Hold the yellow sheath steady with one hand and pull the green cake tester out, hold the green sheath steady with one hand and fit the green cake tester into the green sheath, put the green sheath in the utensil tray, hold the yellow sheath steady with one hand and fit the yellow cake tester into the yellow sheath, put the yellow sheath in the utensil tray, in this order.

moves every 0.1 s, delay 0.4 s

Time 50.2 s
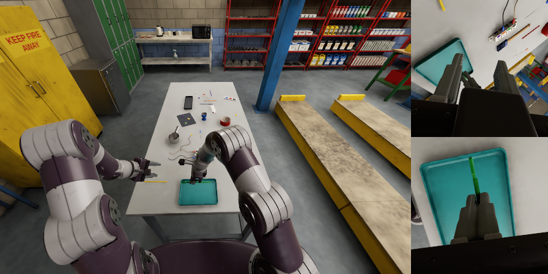C543 R483688355471596499497500600005e518574319 L441660358544574551527435571045e430555300

R501509499
R501506499
hold
hold
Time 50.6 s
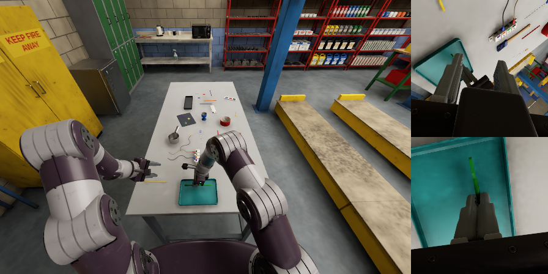C544 R486699356472596499496500600005e518583323 L441660358544574550527435571045e430555300

hold
R501499499500500500519
hold
hold
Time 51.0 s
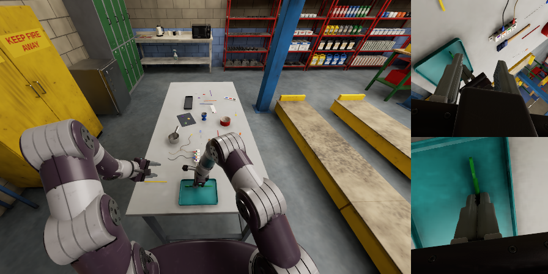C544 R486701356472596499496500600005e517586325 L441660358544574550527435571045e430556300

hold
R501497499 L501498499
R500485499 L501493500497497503500
R502472499500500500521 L500487501493494507500
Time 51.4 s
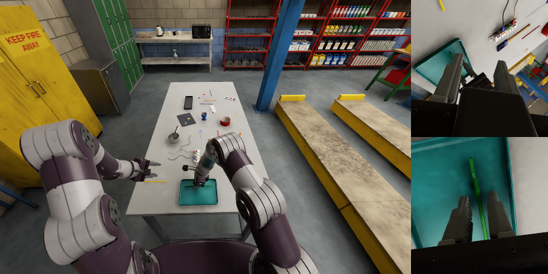C544 R486701356472596499496500600024e517586325 L441660358544574550527435571045e430556300

R510468497499499498500 L501484502492493508500
R521475495498497495500 L501485502492493508500
R537493494497494491500 L500488502492493509500
R550509493496492487500 L499492502492493509500
R558512493495492485500 L499497503492492508500
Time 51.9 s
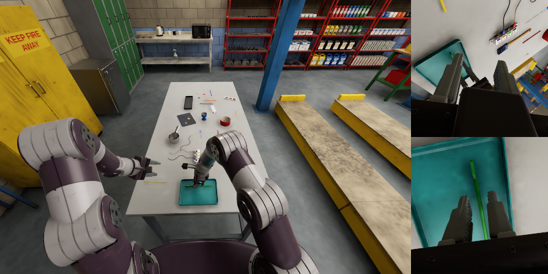C544 R486694356472596499496500600045e519578322 L441657358537580548527442576045e435551297

R561507494496492484500 L500500503492492508500
R561498494497492483500 L500503502492493508500
R561490495498493482500 L500506501492493508500
R560485497499493482500 L499510501492492508500
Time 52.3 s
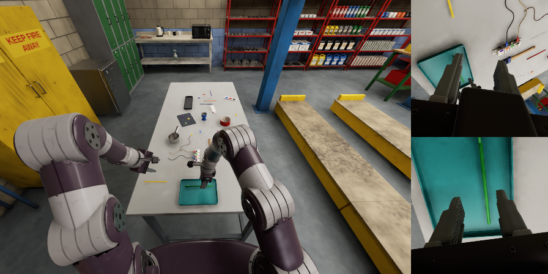C543 R502692354486599493488506599045e525576323 L440653360522589541526455585045e441547295

R559484500499493482500 L499514501492492508500
R559482501500494482500 L499519501492493509500
R559481503501494482500 L499522501492493509500
R559480505503493481500 L499525501493492509500
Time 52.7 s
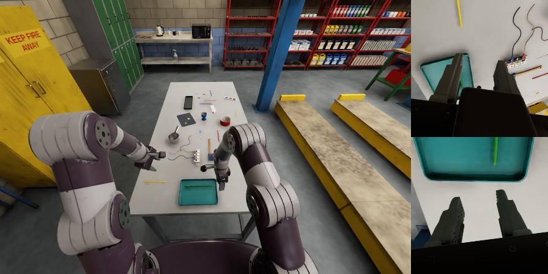C544 R527691352510599489479513597045e532573323 L440655361508595531521468592045e445548299

R558478507504493481500 L499528501493492508500
R556477508505493481500 L499532500492493508500
R554476511506493481500 L499536500492493508500
R553475512506492482500 L499538500492493508500
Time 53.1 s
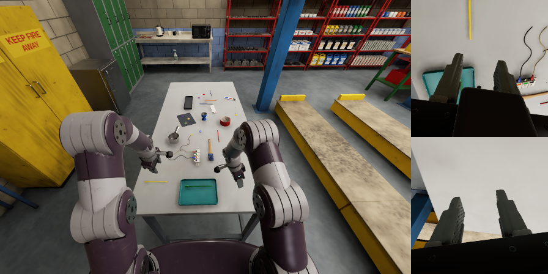C544 R552683354534594492474518595045e538569321 L439664362493598519514482597045e448555308

R549475511506493483500 L499535500493493508500
R531484506505496489500 L500522499
R512493502502498495500 L500508498499498502500
hold
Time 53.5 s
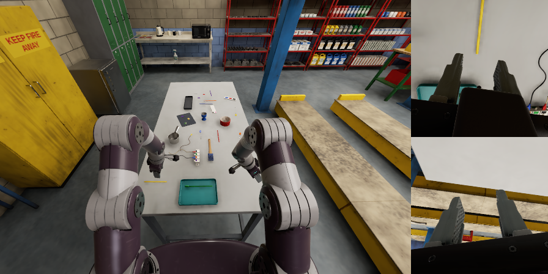C544 R575674358557582503469518593045e545567319 L438678362480598506505495600045e451567320

hold
hold
hold
R500500499
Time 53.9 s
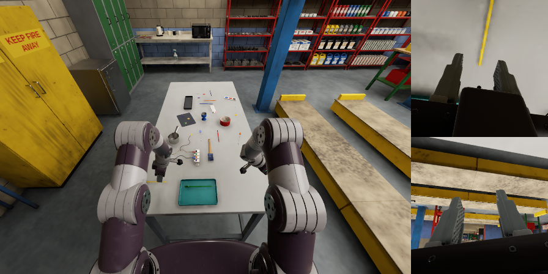C544 R585669361566575510466518592045e547566318 L438686362474596500499500600045e453573323

hold
hold
L500499499
hold
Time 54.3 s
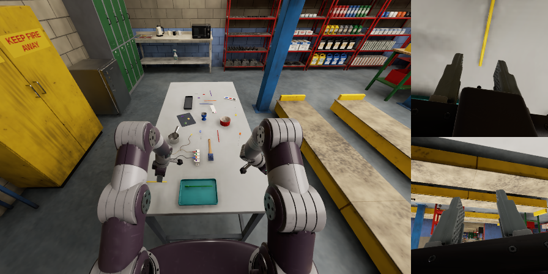C544 R586669361566574510466518592045e547566318 L438686362474597500499500600045e453573323

hold
L494510501500501500480
L488521503
L486526504
L487525503
L490522501
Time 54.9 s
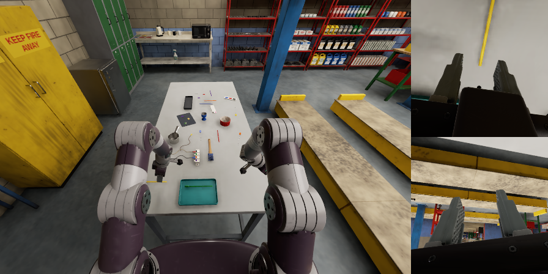C544 R585669361566574510466518592045e547566318 L437688363474597500500500600036e452574324

L494517500
L498512500
L500508500
L500506499
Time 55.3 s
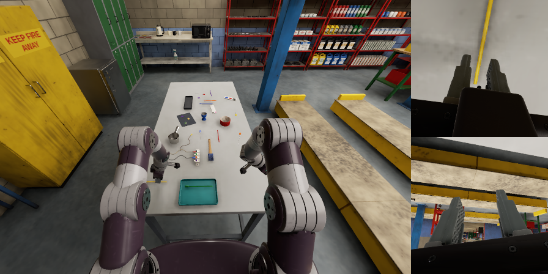C544 R586669361566574510466518592045e547566318 L432699364474597499500501600025e449583329

L500504499
hold
L500503499
hold
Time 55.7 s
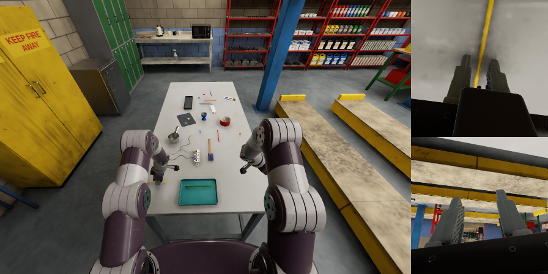C544 R585669361566574510466518592045e547566318 L431703365474597500500500600025e449586330

hold
L500502499
L500500499501500499475
hold
L500500500500500500500
hold
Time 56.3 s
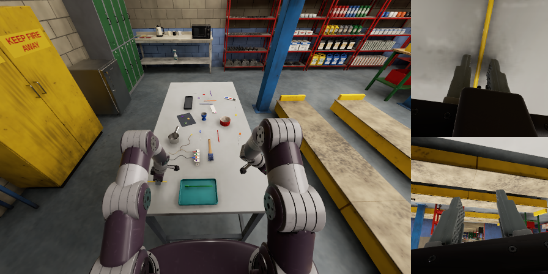C543 R585669361566574510466518592045e547566319 L431703365474596500500500600025e449587331

hold
hold
L500491499
L500480499
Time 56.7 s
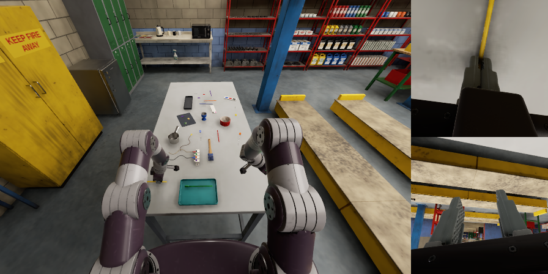C544 R585669361566574510466518592045e547566318 L432703365474597500500500600005e448586330

L500469499
L500465497500499499500
L501465494502496496500
L503469490503493492500
L504476487504491489500
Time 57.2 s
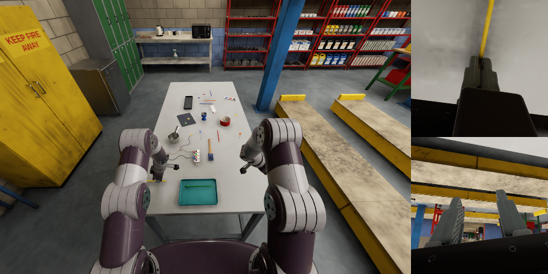C544 R586669361566574510466518592045e547566318 L432698364474597500500500600005e449580327

L505482485505489487500
L505486485506488487500
L505487485506488487500
L505487485506489486500
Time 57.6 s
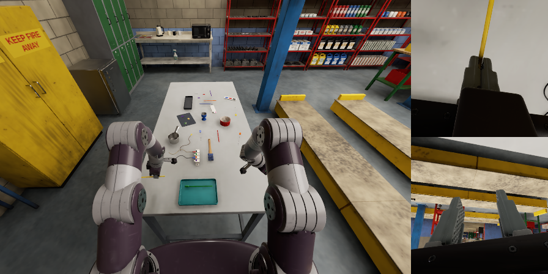C544 R585669361566574510466518592045e547566318 L433684362482598503494496600005e446569320

L505487485506489486500
L504486485506488487500
L504486485506488487500
L505486486506489486500
